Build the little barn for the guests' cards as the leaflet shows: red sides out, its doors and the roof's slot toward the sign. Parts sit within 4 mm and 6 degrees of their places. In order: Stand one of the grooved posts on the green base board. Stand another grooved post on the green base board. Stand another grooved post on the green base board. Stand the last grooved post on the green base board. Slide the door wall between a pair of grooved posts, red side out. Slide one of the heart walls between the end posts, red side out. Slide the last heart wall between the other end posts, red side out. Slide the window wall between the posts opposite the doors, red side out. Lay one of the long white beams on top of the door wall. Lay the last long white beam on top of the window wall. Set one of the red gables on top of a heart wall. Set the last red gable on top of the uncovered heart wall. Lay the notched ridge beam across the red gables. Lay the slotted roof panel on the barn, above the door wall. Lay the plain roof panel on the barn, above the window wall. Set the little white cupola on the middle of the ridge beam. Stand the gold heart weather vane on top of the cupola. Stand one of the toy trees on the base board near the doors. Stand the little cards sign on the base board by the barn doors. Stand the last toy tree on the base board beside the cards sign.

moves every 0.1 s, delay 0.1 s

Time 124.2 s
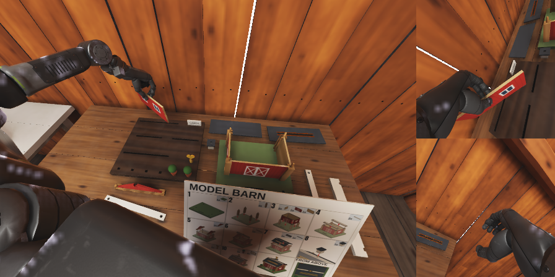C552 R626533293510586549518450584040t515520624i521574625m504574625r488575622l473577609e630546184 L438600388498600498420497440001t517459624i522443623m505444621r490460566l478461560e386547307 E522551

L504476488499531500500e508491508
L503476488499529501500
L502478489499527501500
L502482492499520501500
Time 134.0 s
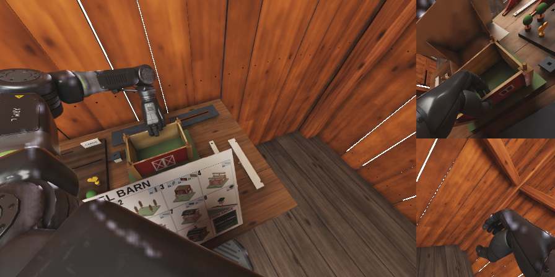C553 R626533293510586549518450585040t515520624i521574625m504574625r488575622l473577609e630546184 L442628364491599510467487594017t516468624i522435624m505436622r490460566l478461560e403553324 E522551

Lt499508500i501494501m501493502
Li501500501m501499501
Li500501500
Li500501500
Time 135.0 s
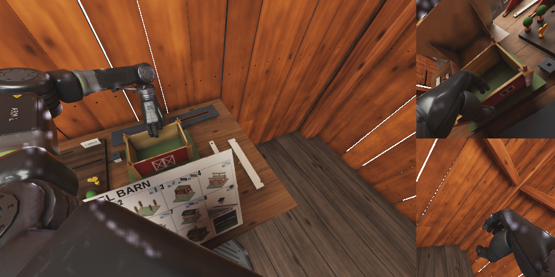C553 R626533293510586549518450585040t515520624i521574625m504574625r488575622l473577609e630546184 L442626364491599510467487594038t515480624i524427626m506427625r490460566l478461560e402552324 E522551

L511474503500506500500e506489504
L524477506499512500500e519489513
L537482509498518499500e532490520
L548488509498524499500
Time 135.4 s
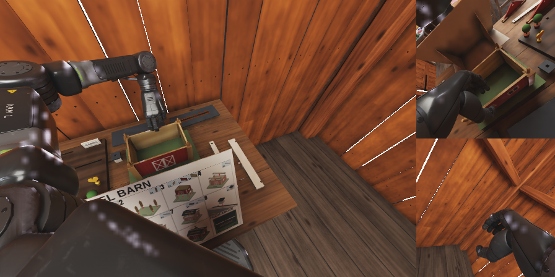C552 R626533293511586549518450584040t515520624i521574625m504574625r488575622l473577609e630546184 L447616366492599511475487596038t515480624i524427626m506427625r490460566l478461560e405549326 E522551

L555490508498527499500
L556497503498529500500
L554502498497529500500
L553508492497530500500e550503513
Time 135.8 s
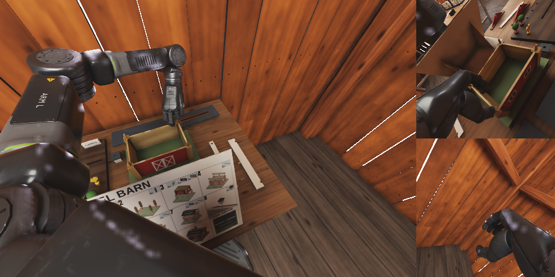C553 R626534293510587549518450585040t515520624i521574625m504574625r488575622l473577609e630546184 L467613368497599510509491599038t515480624i524427626m506427625r490460566l478461560e423548335 E522551

L550513487497530500500e549504510
L548517483498530500500e547505507
L545521479498529500500
L541526475498527500500
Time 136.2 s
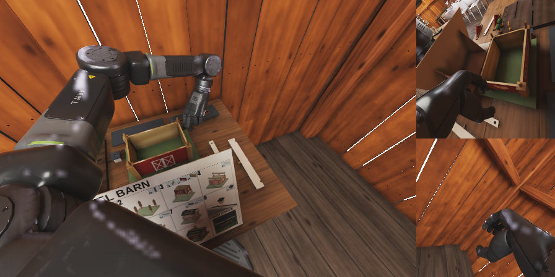C553 R626533293510587549518450585040t515520624i521574625m504574625r488575622l473577609e630546184 L490618363500600506553495584038t515480624i524427626m506427625r490460566l478461560e447550340 E522551

L538532471497526500500
L535535469498525500500
L532536467498523501500e536518494
L528535468499521501500e535517493
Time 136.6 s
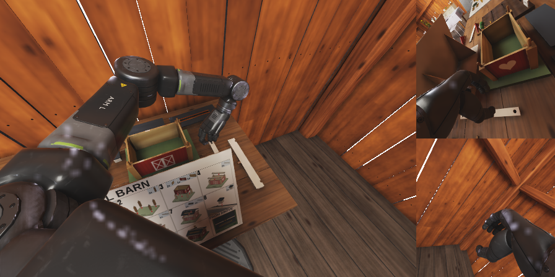C553 R626533293510587549518450585040t515520624i521574625m504574625r488575622l473577609e630546184 L504629353501600502577498563038t515480624i524427626m506427625r490460566l478461560e459556339 E522551

L524534470499519501500e533517492
L517528477499514500500
L510519485499508500500
L503510493
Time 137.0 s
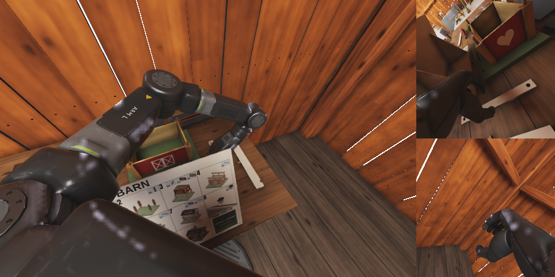C553 R626533293510587549518450585040t515520624i521574625m504574625r488575622l473577609e629546185 L514643341500600500591500541038t515480624i524427626m506427625r490460566l478461560e471563337 E522551

L500504498500501500500
L499500500
hold
hold
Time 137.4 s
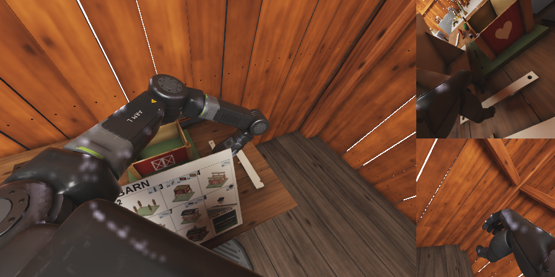C553 R626533293510586549518450585040t515520624i521574625m504574625r488575622l473577609e630546185 L515645339499600500592501539038t515480624i524427626m506427625r490460566l478461560e473565336 E522551

hold
hold
L498499500
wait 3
L499500500
L499502500
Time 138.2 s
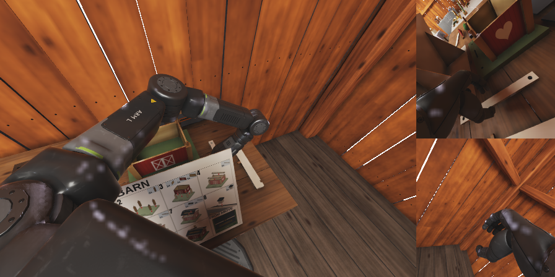C553 R626533293510587549518450585040t515520624i521574625m504574625r488575622l473577609e630546185 L515645339499600500592500539038t515480624i524427626m506427625r490460566l478461560e473564336 E522551

L499503500
L499504500
L500505500500501499500
L500506500
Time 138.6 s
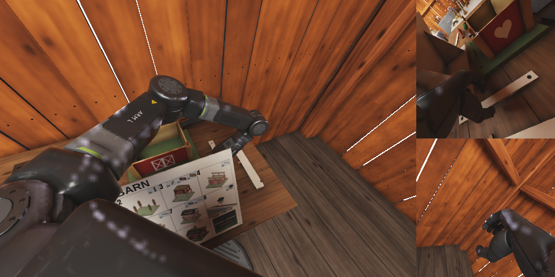C553 R626533293510587549518450585040t515520624i521574625m504574625r488575622l473577609e630546185 L515647339499600500592500539038t515480624i524427626m506427625r490460566l478461560e473565336 E522551

L499505500
L499505500
L499505500
L499505500
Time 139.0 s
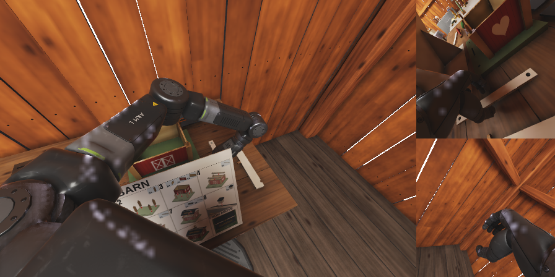C553 R626533293510586549518450585040t515520624i521574625m504574625r488575622l473577609e630546185 L515649340500600500593500538038t515480624i524427626m506427625r490460566l478461560e473567335 E522551

L499505500
L499505500
L499505500
L499505500
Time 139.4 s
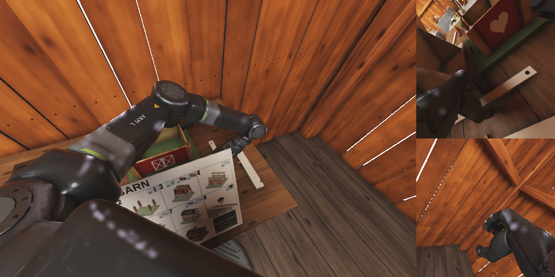C553 R626533293510586549518450585040t515520624i521574625m504574625r488575622l473577609e630546185 L515652340500600500593500538038t515480624i524427626m506427625r490460566l478461560e474568335 E522551

L499499500
hold
hold
hold
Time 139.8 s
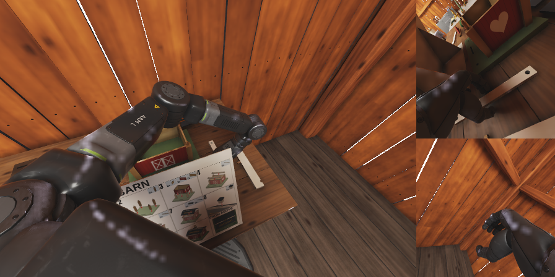C553 R626533293510587549518450585040t515520624i521574625m504574625r488575622l473577609e630546185 L515652340500600500593500538038t515480624i524427626m506427625r490460566l478461560e474569335 E522551

hold
hold
L499499500
L499498500
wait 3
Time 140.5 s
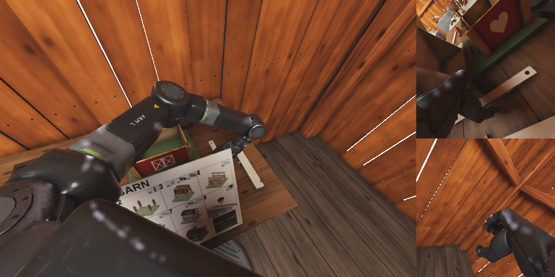C553 R626533293510586549518450585040t515520624i521574625m504574625r488575622l473577609e630546185 L515651340500600500593500538038t515480624i524427626m506427625r490460566l478461560e474568335 E522551

Lt500493500i498505500m498505500
Lt500490501i499504501
Lt500489500i499508498m498508497
Lt501488499i500509498m499508497
Lt502486498i499508498m499508497
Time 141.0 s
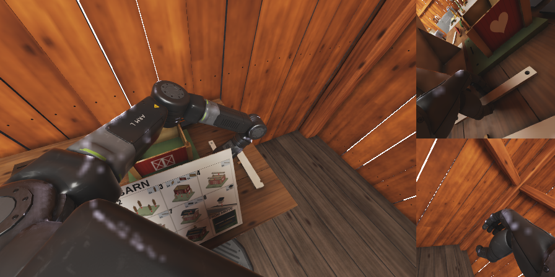C553 R626533293510586549518450585040t515520624i521574625m504574625r488575622l473577609e630546185 L515651340500600500593500538022t515470625i522433625m504433624r490460566l478461560e474568335 E522551

Lt502485497i499507498m500507498
Lt501484496i499508497m500508497
Lt501484496
Lt500484496
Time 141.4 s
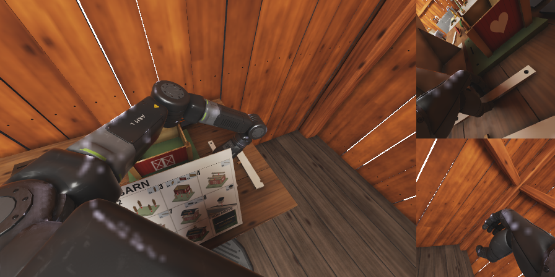C553 R626533293510586549518450585040t515520624i521574625m504574625r488575622l473577609e630546185 L515651340500600500593500538017t516468625i522435624m503436623r490460566l478461560e474568335 E522551

Lt499483495
L499500500
hold
hold
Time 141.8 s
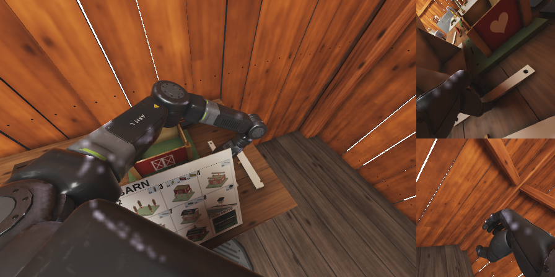C553 R626533293510586549518450585040t515520624i521574625m504574625r488575622l473577609e630546185 L515651340500600500593500538017t515468626i522436624m503436623r490460566l478461560e474568335 E522551

L499496500
L499491500
L499482500
L499475499
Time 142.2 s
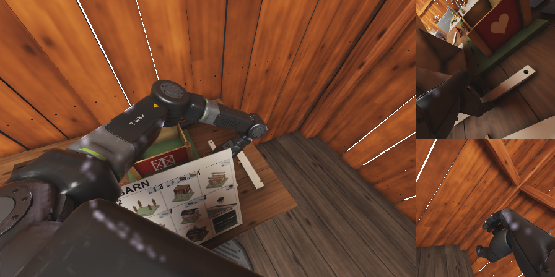C553 R626533293510587549518450585040t515520624i521574625m504574625r488575622l473577609e630546185 L515650340500600500593500538017t515468626i522436624m503436623r490460566l478461560e473568335 E522551

L499470500
L499468500
L499468500e496480504
L499468500
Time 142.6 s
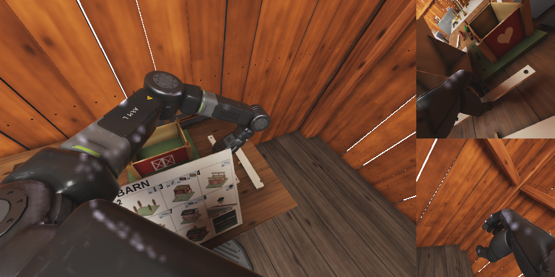C553 R626533293510586549518450585040t515520624i521574625m504574625r488575622l473577609e630546185 L515639340500600500593500538017t515468626i522436624m503436623r490460566l478461560e471562337 E522551

L499468500
L499468500
L499468500e500475501
L499468499e501471500
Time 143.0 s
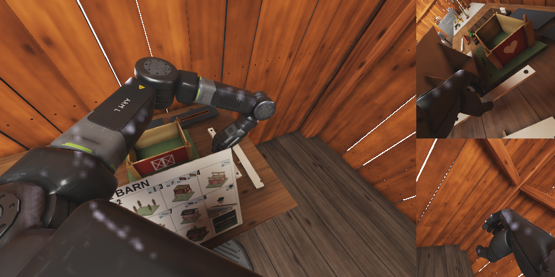C553 R626533293510587549518450585040t515520624i521574625m504574625r488575622l473577609e630546185 L515625340500600500593500538017t515468626i522436624m503436623r490460566l478461560e468552338 E522551

L499468499e500472499
L499468499e498477499
L499468500e499475497
L498469500e500475497
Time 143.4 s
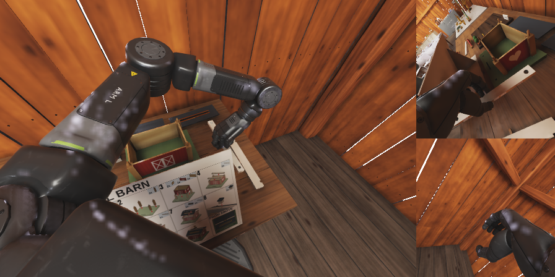C553 R626533293510587549518450585040t515520624i521574625m504574625r488575622l473577609e630546185 L516613340500600500593499538017t515468626i522436624m503436623r490460566l478461560e468542338 E522551

L499467500e500477497
Re499499499 L499468500e499481497
L499468500e499483497
L498469500e499479495
